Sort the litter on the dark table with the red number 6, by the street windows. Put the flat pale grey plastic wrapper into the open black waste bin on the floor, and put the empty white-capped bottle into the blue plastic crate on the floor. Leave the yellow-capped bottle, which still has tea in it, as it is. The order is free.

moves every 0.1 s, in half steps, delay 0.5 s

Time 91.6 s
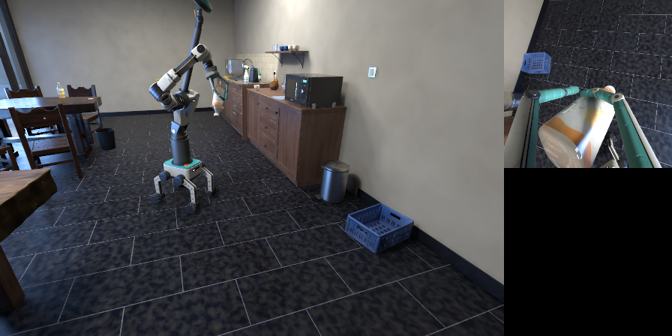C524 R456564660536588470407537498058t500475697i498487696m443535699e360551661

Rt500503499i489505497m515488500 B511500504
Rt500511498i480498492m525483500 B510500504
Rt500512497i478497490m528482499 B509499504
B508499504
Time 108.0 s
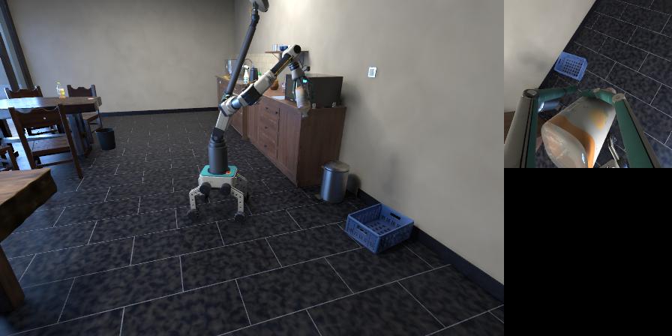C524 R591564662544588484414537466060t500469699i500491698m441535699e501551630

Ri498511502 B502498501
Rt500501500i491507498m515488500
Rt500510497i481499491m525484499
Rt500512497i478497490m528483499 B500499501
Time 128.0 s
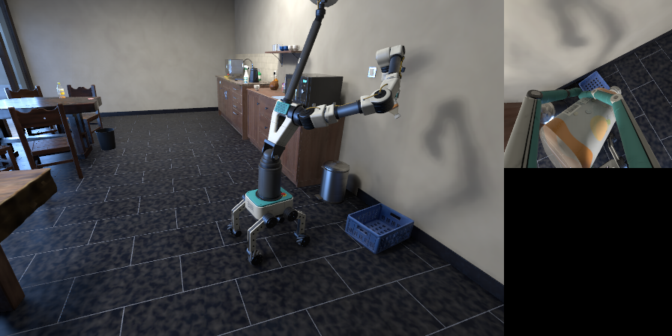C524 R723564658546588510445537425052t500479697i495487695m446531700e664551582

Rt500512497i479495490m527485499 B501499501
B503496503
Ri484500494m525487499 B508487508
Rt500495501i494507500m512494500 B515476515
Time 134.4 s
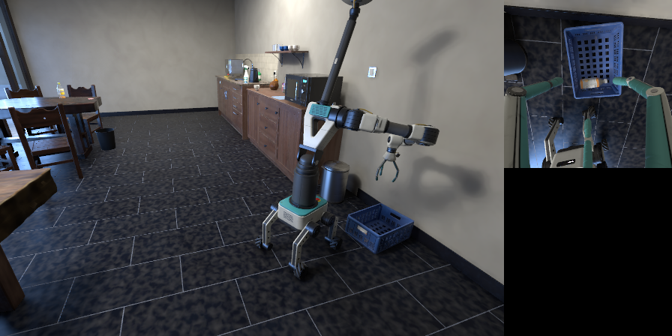C524 R744708674495600499488499401114t500436700i555532700m445532700e741599592

R472630486494492508500
R476632488496494506500
R480632490
R484624492
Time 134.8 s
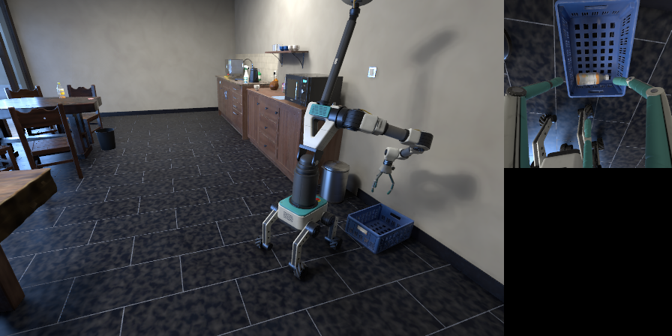C524 R738731671487599494494493400114t500436700i555532700m445532700e740609599

R488612492
R492590494
R494566496
R496538498
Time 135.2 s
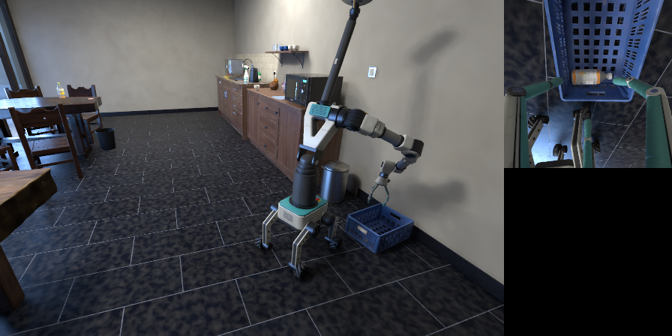C524 R733755669482598490499489401114t500436700i555532700m445532700e737623608

R498516500
hold
R498498500500500500500
hold
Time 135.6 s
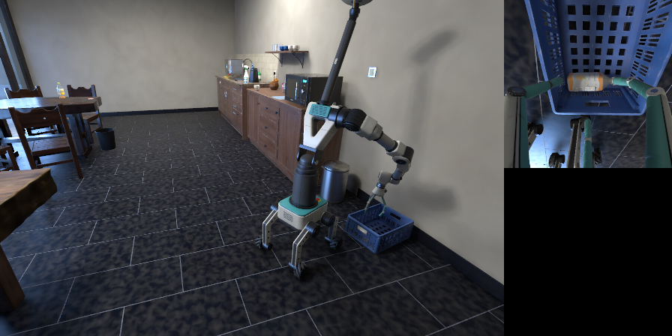C524 R732774667482598490499489401114t500436700i555532700m445532700e730636615

hold
hold
hold
hold
R502496498
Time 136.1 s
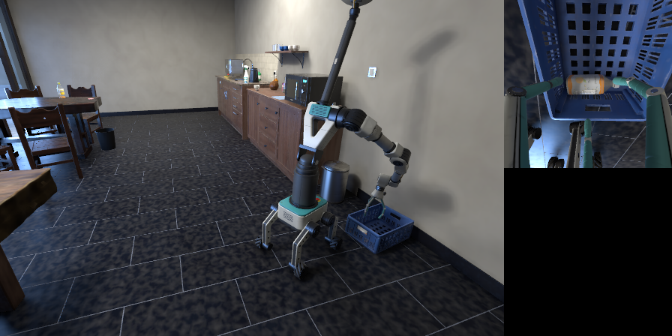C524 R731778667482598490499490401114t500436700i555532700m445532700e727640617

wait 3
R498500500
R496510498e498518504
R492530494498500502500e502540498
R490550492e506562494
R492564492e506576492
R496562498e506576492
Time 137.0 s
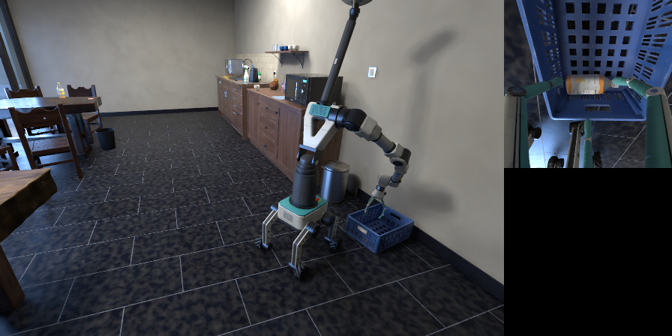C524 R732778667482598490499490401114t500436700i555532700m445532700e728640617

R500552500e508568492
R502544502e510562492
R506536506e512558490
R506526508502500498500e516554484
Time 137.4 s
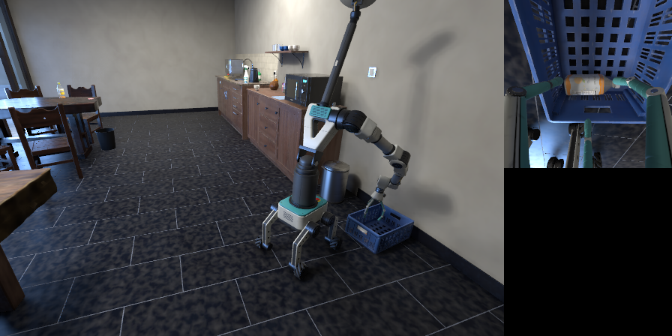C524 R730783666481598489499489401114t500436700i555532700m445532700e728645616

R508510508e510538484
hold
hold
hold
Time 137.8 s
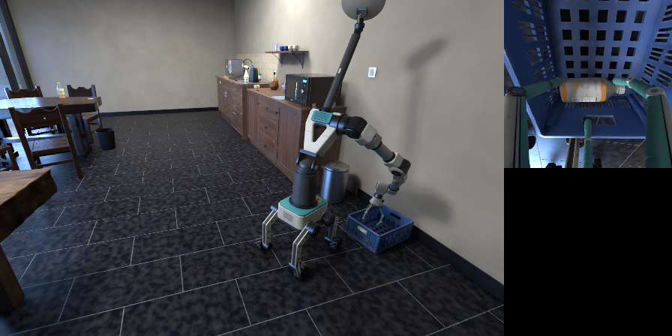C524 R730794666481597489499489401114t500436700i555532700m445532700e730657614

hold
hold
R496502498
R494508496500498500500
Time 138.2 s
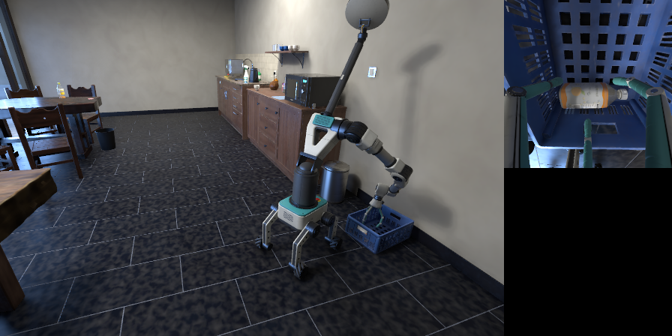C524 R732797667481598490499490401114t500436700i555532700m445532700e732663611

R488518496498498502500
R484526494496498504500
R480536492496498506500
R478542492496498506500
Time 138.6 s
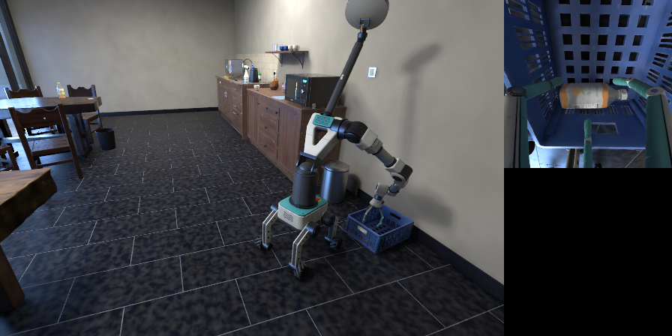C524 R732797667481598490499490401114t500436700i555532700m445532700e732663611

R478546490496498506500
R478544494496498506500
R486540494
R490536496
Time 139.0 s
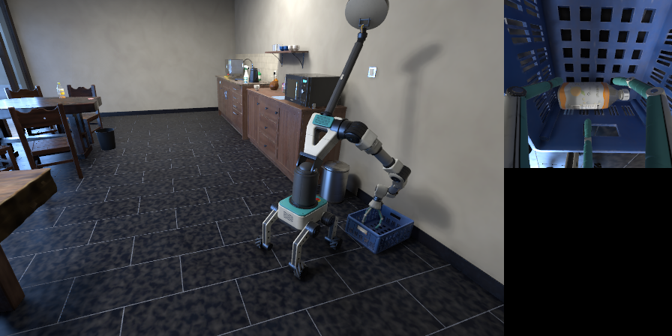C524 R729801666480597488500488401114t500436700i555532700m445532700e731665612

R494532498500500500500
R496528500
R498526500
R498526498
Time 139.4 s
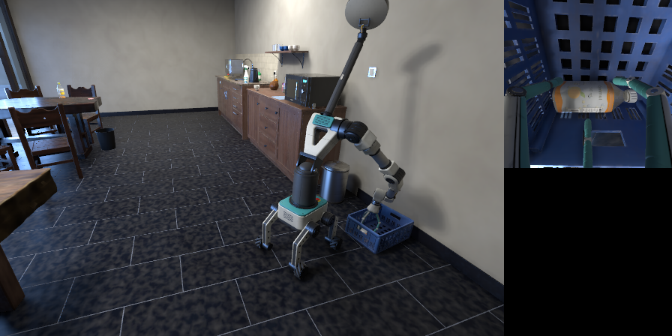C524 R726809665476596486502486401114t500436700i555532700m445532700e726671617

R498524498
R498520498
R500512500
R500506500
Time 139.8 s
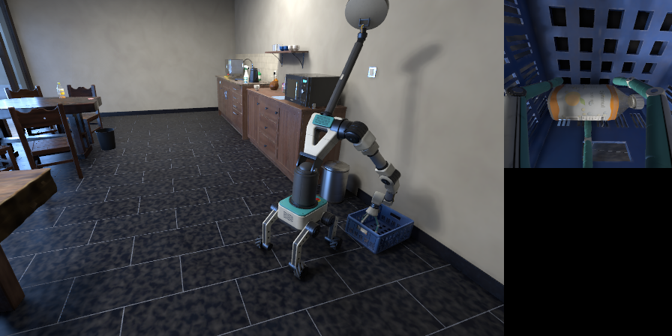C524 R725815664475596485502485401114t500436700i555532700m445532700e722675622

R502502502500500498500
R504498502502500496500
R510494506504500490500
R516492510508500486500
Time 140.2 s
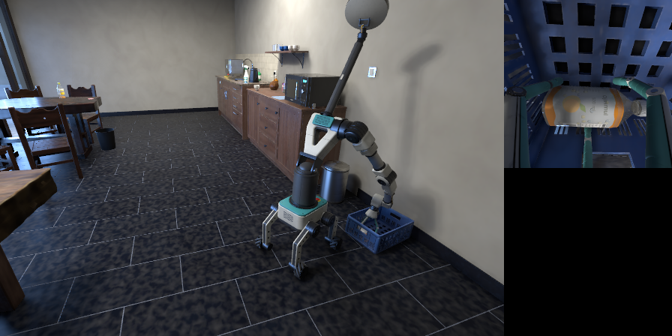C524 R725820664475596485502485401115t500436700i555532700m445532700e719678625

R522490514510498482500
R524490516512498482500
R528488516512500480500
R526490518512500480500
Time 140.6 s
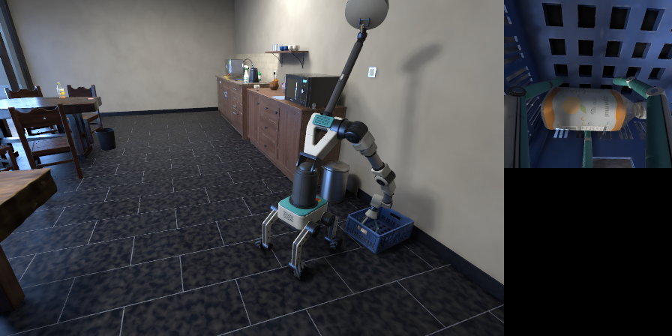C524 R725821665476596486502486401115t500436700i555532700m445532700e718679627

R526490514512500480500
R520492514510500484500
R516492508508500488500
R510494508504500492500
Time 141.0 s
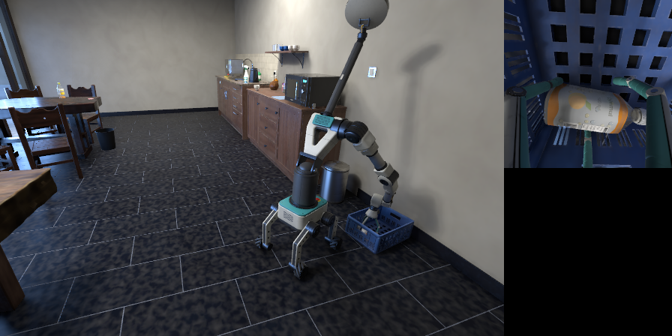C524 R730820667486599492502492400115t500436700i555532700m445532700e721677623

R504494504502500494500
R502496502
R500496500
hold
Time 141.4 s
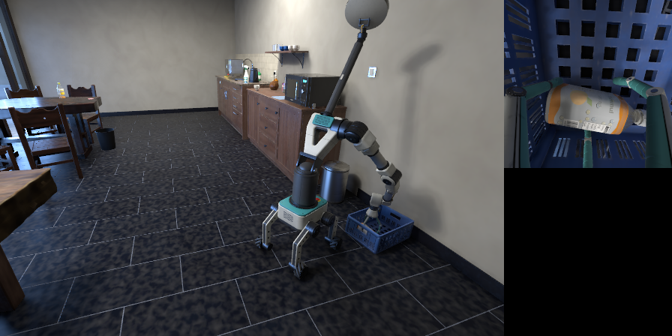C524 R735819670498600498501498400115t500436700i555532700m445532700e723674619

hold
R498496498500504500500
R498498496500508500500
R498498490500514500500
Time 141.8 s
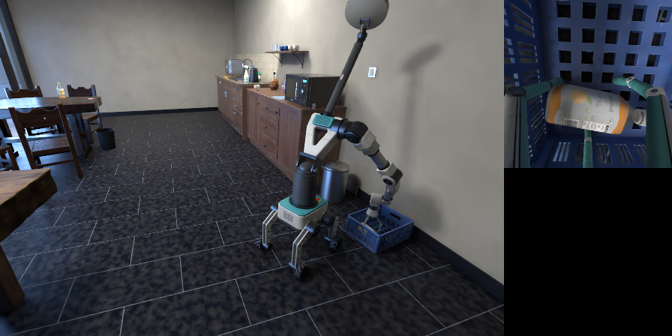C524 R737819671501600500501500400115t500436700i555532700m445532700e724674619

R498498488500518500500
R498498486500522502500
R498498486500522502500
R500498488500518500500
R500498490500514500500
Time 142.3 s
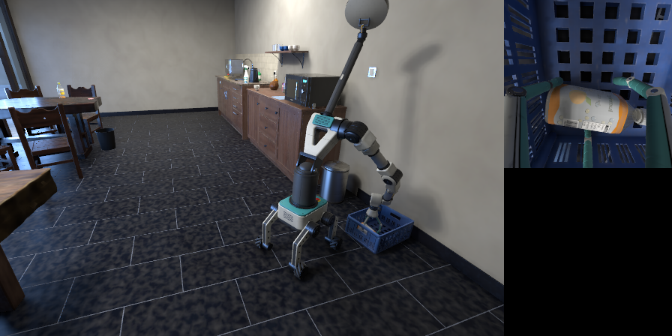C524 R737819671501600500498500400115t500436700i555532700m445532700e724674619

hold
R498496498
hold
Rt500503500i498499500m502499500
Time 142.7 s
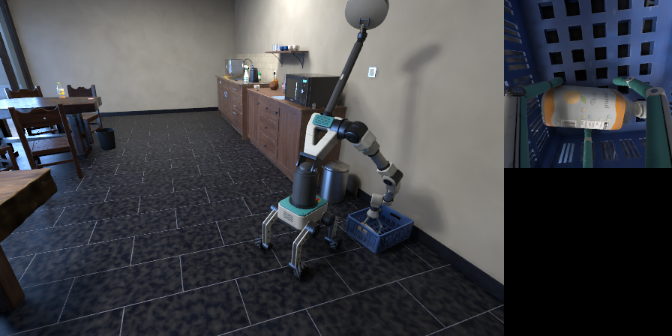C524 R736819669500600500485500401115t500436700i555532700m445532700e723674617

Rt500505500i496498500m504498500
Rm504498500
Rt500505500i496498500m504498500
Rt500505500i496498500m504498500
Rt500505500i496498500m504498500
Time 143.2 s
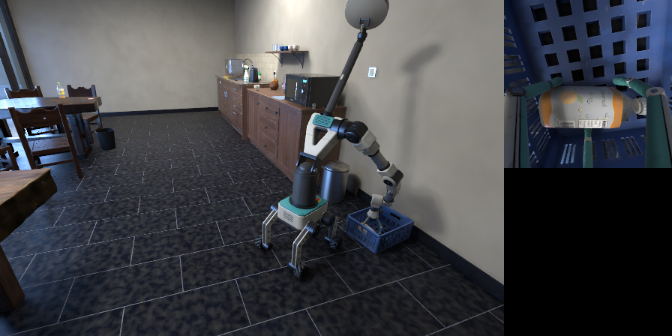C524 R736819668499600500480500402115t500436700i555532700m445532700e723674616

Rt500505500i496498500m504497500
Rt500505500i496498500m504497500
Rt500505500i496498500m504497500
Rt500505500i496498500m499500500
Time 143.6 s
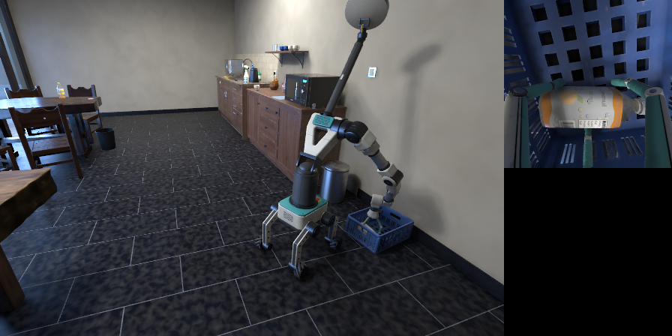C524 R736819668499600500481500402105t500442700i551529700m449530700e723674616

Rt500499500i496498500
Ri496497500
Ri496497500
Ri496498500
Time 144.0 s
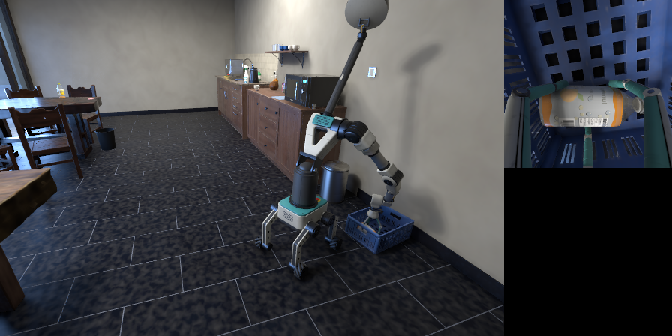C524 R736819668499600500481500402093t500448700i546527700m453527700e723674616

Ri495498500
hold
Ri495498500m500501500
hold
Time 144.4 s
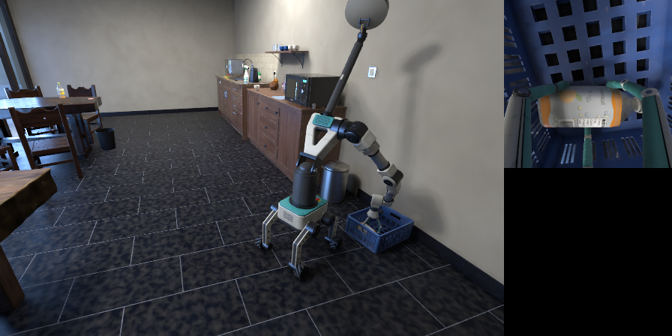C524 R736819668499600500481500402091t500449700i543525700m452527700e723674616

Ri495498500
Ri495498499m500501500
Ri495498499
Ri495498500m500501500
Ri495498500
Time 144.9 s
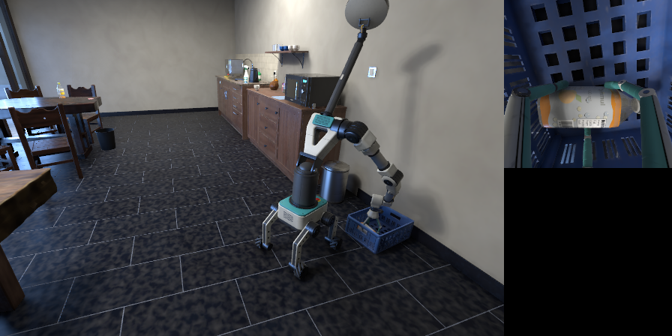C524 R736819668499600500481500402089t500449700i539522700m451528700e723674616

Ri495498500m500501500
Ri495498500
Ri495498500m500501500
Ri494498500
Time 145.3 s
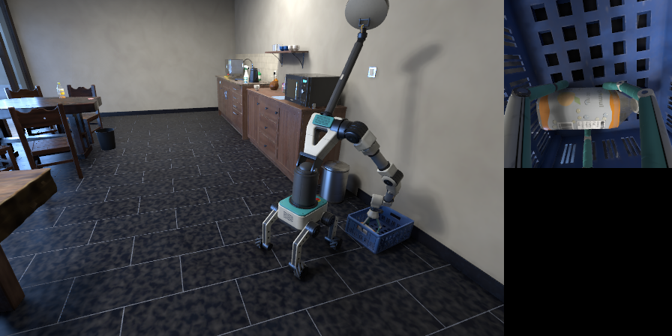C524 R736819668499600500481500402089t500449700i536520700m448529700e723674616

Ri494498499m500501500
Ri494497499
Ri494497499m501500500
Rm501500500
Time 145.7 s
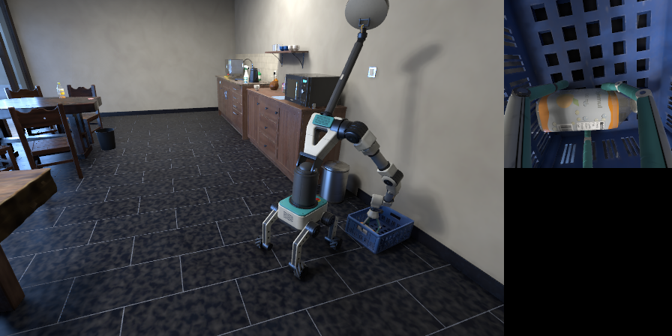C524 R736819668499600500481500402088t500449700i533518700m446530700e723674616

Ri494498500m501500500
Rm501500500
Ri494498500m501500500
Ri494498499
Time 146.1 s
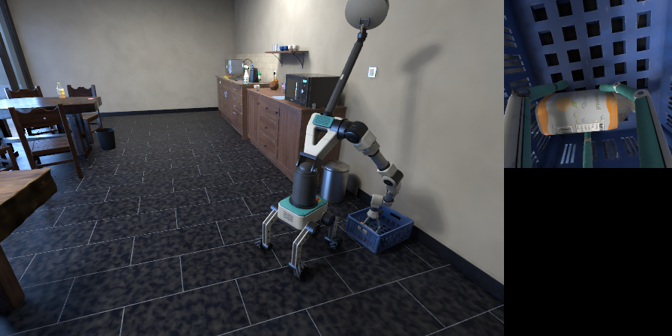C524 R736819668499600500481500402087t500449700i529516700m443532699e723674616

Ri493498499m502500500
hold
Ri494498500m502500501
Ri494498500
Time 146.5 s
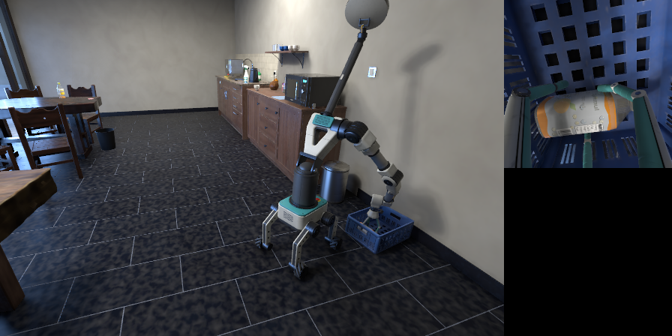C524 R736819668499600500481500402086t500449700i526513700m441533699e723674616

Ri493498500m502500501
Ri493498499m501500500
Ri492498499m501500500
Ri492498499m501500500
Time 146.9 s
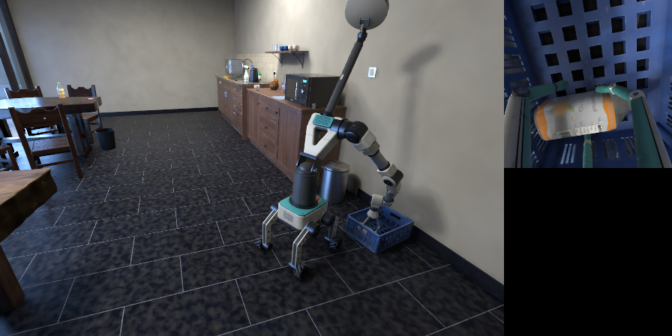C524 R736819668499600500481500402085t500449700i523511700m439534699e723674616

Ri493498499
Ri493498499m502500501
Ri493498499
Ri493498499m502500501
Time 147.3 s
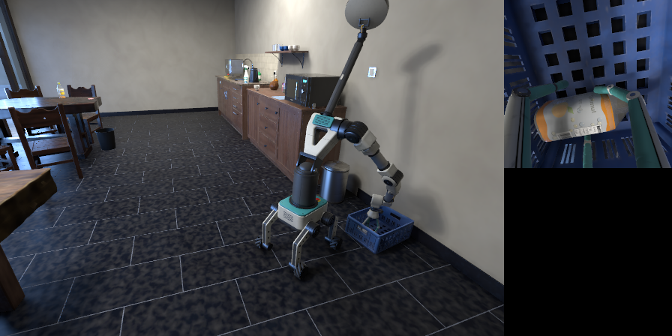C524 R736819668499600500481500402084t500449700i519509701m437536699e723674616

Ri493498500m502500501
Rm502500501
Ri493498499m502500500
Rt500501500i496499499m503499501
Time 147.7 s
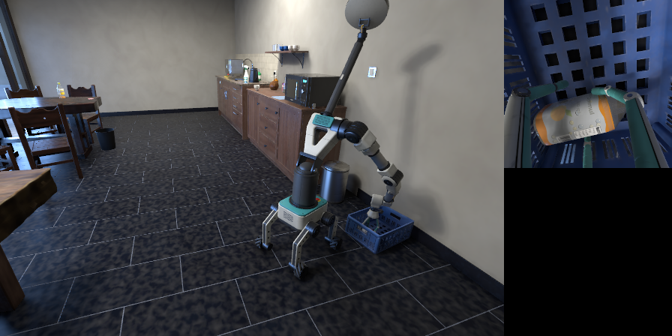C524 R736819668499600500481500402083t500449700i514506700m433537699e723674616

Rt500508499i489496495m512493502
Rt500515498i482492491m521488502
Rt500516498i479491490m526485502
hold
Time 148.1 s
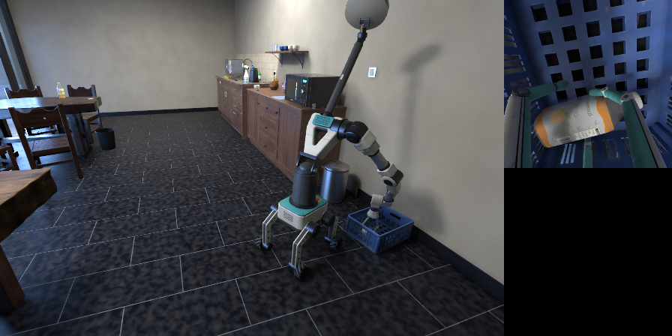C524 R736819668499600500481500402081t500449700i509503701m431539699e723674616

Rt500511498i479497494m527484500
Rt500509498m526484499
Rt500507499i481501495
hold
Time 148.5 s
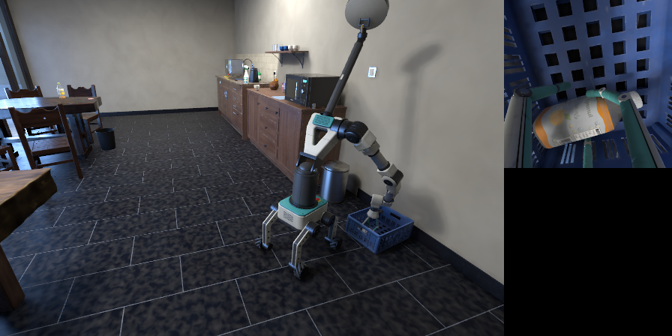C524 R736819668499600500481500402070t500458699i504497697m434538700e723674616

R498492502t500498501i486506497m518487500
R500486502t500489502i496512502m506494500
R502472502t500489502i497512503m505494500
R506458502500500498500t500499501i490508499m514489501
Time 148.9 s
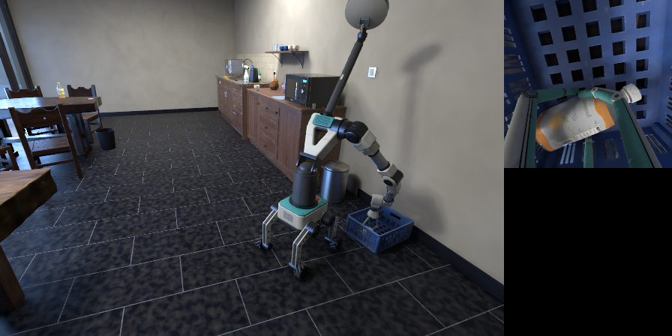C524 R737819668500600500481500402062t500473696i497484694m441536700e723674616

R512444502t500511498i480499492m525484500
R516436504t500512497i478497490m527483500
R526438510t500510498m529482499
R536448514t500505499i484505494
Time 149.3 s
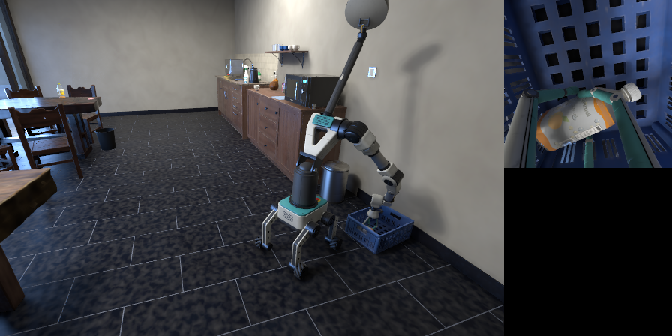C524 R736819668499600500481500402064t500470697i497485695m441537700e724674616

R548466518t500497502i494510501m516489501
R554484522t500491503i500514504m509493501
R554504520t500492502
R548522520t500501499i489506497m517488500
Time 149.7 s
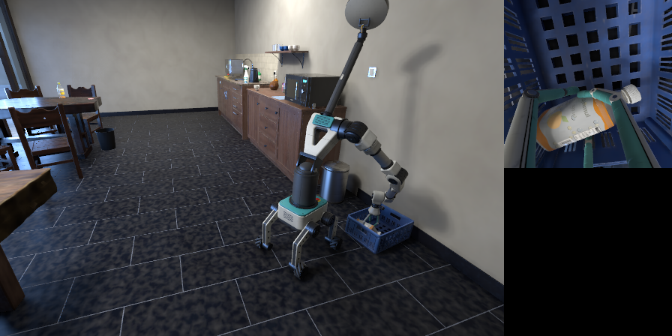C524 R738811668501600500481500402064t500474697i495483694m440537699e728668612

R538534514t500511497i478498491m526483500
R524540510t500512497i477497490m528482500
R516536506t500507498
R508528502t500501500i486506496m522485500
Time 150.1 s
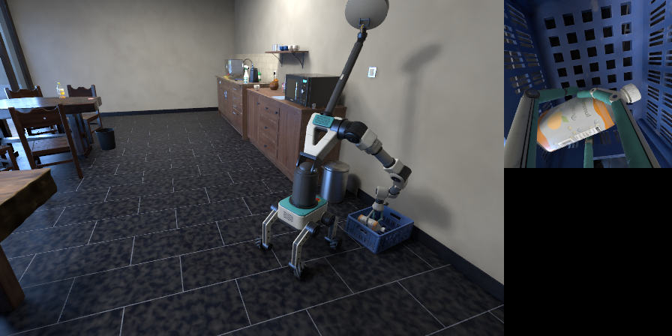C524 R746804671500600500481500402063t500471698i498486696m440537699e731665612

R504516500t500491502i496512502m509493501
R502506500t500491502i497512502m508493500
Rt500496501i494510501m512491501
Rt500507498i483502494m522486500
